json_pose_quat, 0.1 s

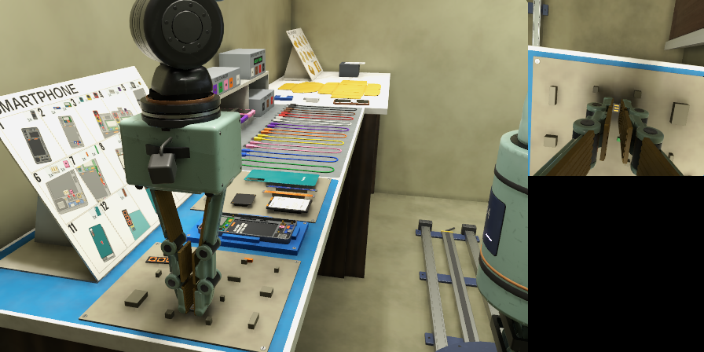R 594 507 826, 0 0 -100, 100 -1 0, 9. Camera 363 976 1181, 26 -90 -35, -96 -27 -1
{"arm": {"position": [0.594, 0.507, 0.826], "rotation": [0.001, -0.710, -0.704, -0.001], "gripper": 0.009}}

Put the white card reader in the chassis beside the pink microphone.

{"arm": {"position": [0.594, 0.506, 0.828], "rotation": [0.002, -0.710, -0.704, 0.000], "gripper": 0.007}}
